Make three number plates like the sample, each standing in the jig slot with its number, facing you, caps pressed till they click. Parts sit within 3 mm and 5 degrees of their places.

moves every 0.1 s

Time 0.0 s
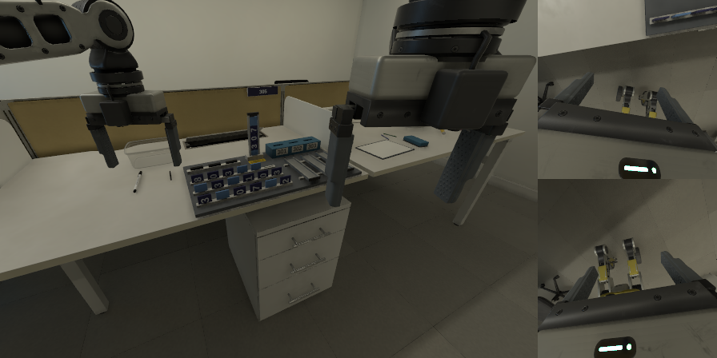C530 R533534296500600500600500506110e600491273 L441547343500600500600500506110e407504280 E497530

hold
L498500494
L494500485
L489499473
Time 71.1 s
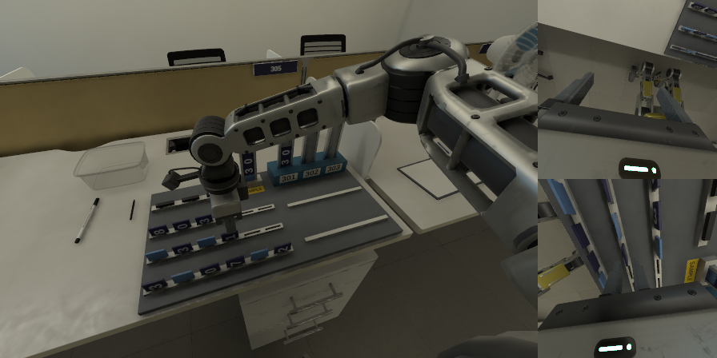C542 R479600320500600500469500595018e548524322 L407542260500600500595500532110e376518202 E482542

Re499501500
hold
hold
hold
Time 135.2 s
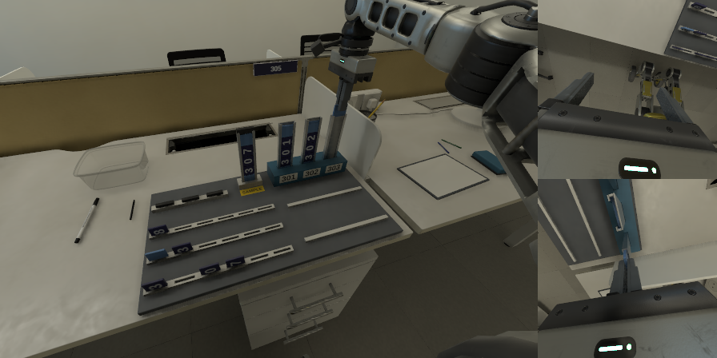C542 R548563388500600500469500595003e569517320 L407542260500600500595500532110e376518202 E482542

R500505500
R500505500
R499504500
hold
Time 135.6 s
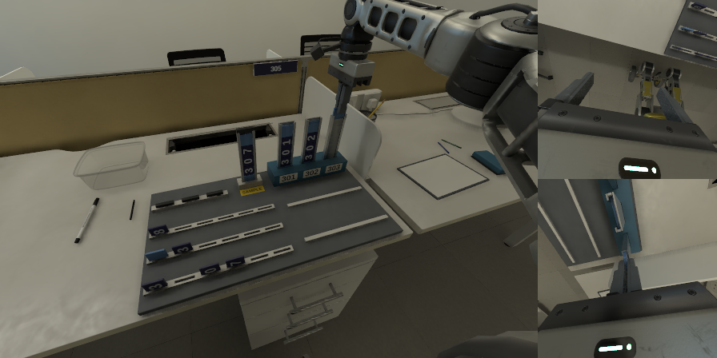C542 R548564388500600500469500595003e570518320 L407542260500600500595500532110e376518202 E482542

hold
R500500500
hold
R500500500500500500515
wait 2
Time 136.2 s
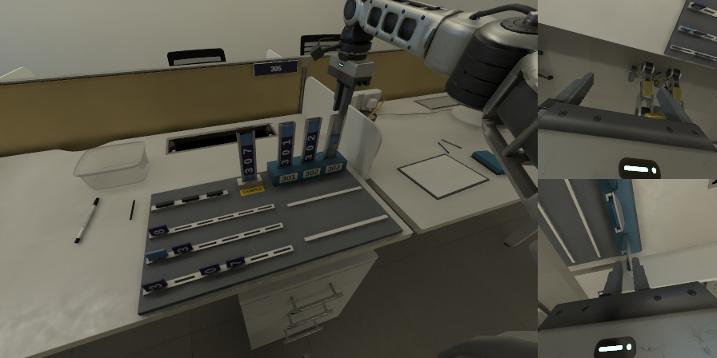C542 R548564388500600500469500595018e570518320 L407542260500600500595500532110e376518202 E482542

hold
hold
hold
R500493494
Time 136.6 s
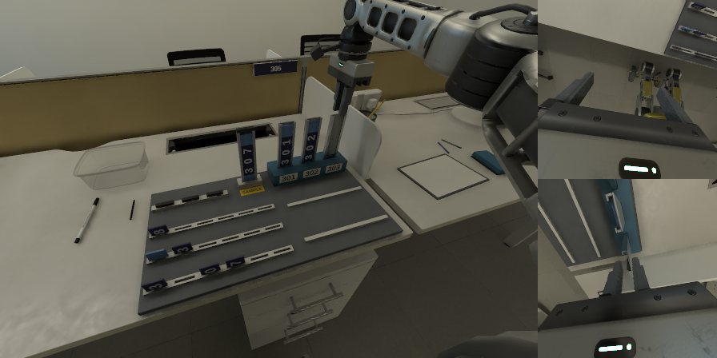C542 R548564388500600500469500595018e570518320 L407542260500600500595500532110e376518202 E482542

R498487486
R492491474
R485501463e534496487
R478508459e529497487
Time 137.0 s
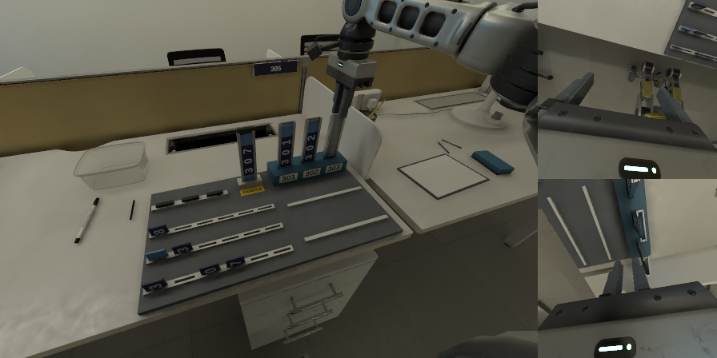C542 R543562375500600501469499595018e581516316 L407542260500600500595500532110e376518202 E482542

R471512459
R464516464
R460518469
R457518472
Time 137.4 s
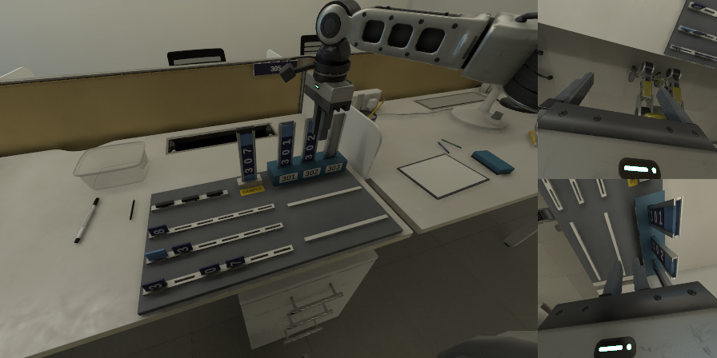C542 R528568361500600501469499595018e584517314 L407542260500600500595500532110e376518202 E482542

R457518472
R457518472e481501508
R458518473e478499508
R458518473
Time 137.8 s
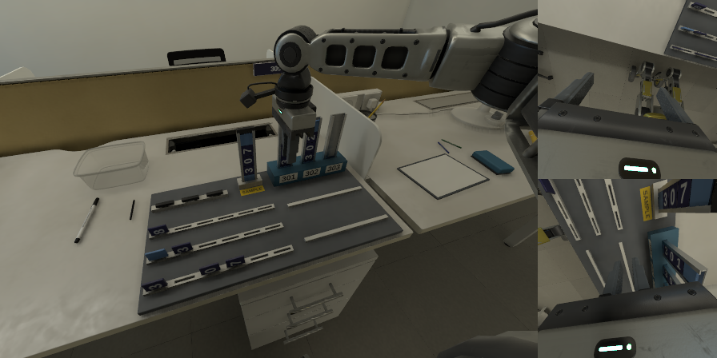C542 R510576349500600500469500595018e576518318 L407542260500600500595500532110e376518202 E482542

R458519472
R458518472
R458518472
R458518473e464506506
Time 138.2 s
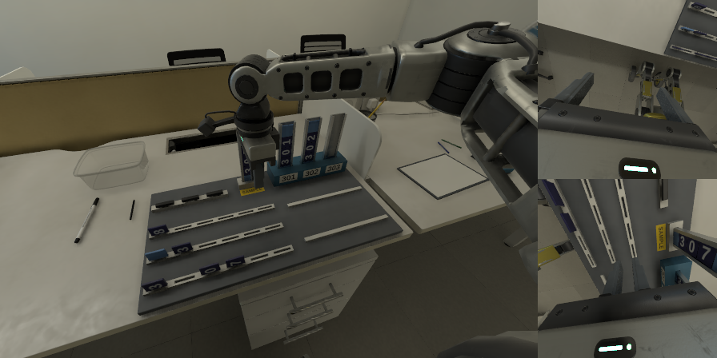C542 R492584336500600500469500595018e564521321 L407542260500600500595500532110e376518202 E482542

R458518473e462505504
R458518473e461506502
R458518473e460509500
R458518473e458509497
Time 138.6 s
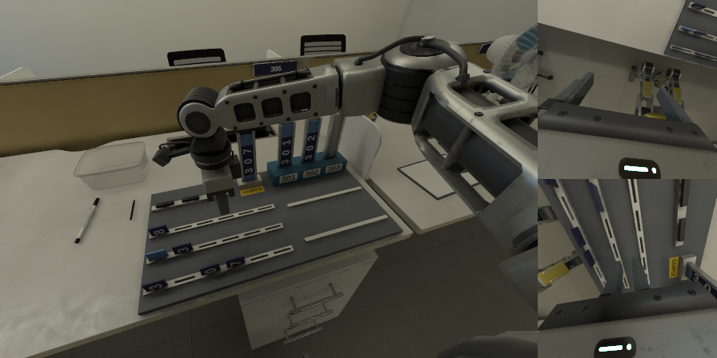C542 R474592325500600500469500595018e547524322 L407543260500600500595500532110e376518202 E482542

R458518473
R460517473
R463515475
R471512481
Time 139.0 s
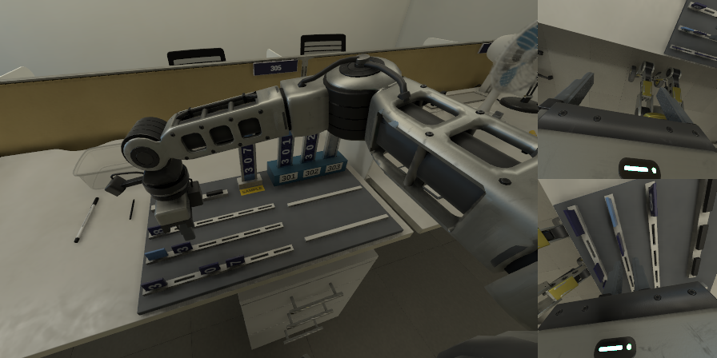C542 R458599314500600500469500595018e530528319 L407542260500600500595500532110e376517202 E482542

R480508487
R490504494
hold
hold
R500500500
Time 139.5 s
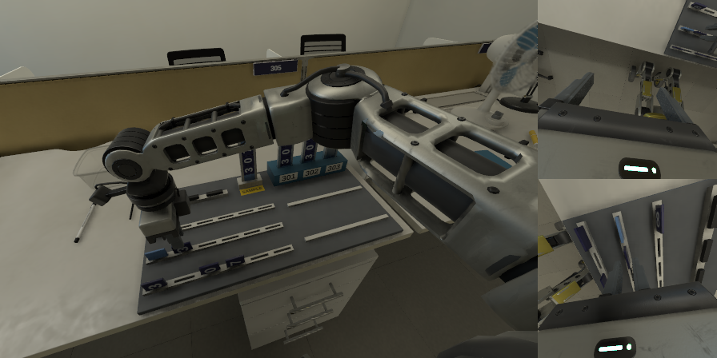C542 R454600311500600500469500595018e524530317 L407542260500600500595500532110e376517202 E482542

hold
hold
hold
R500507500
R500514500e498505500
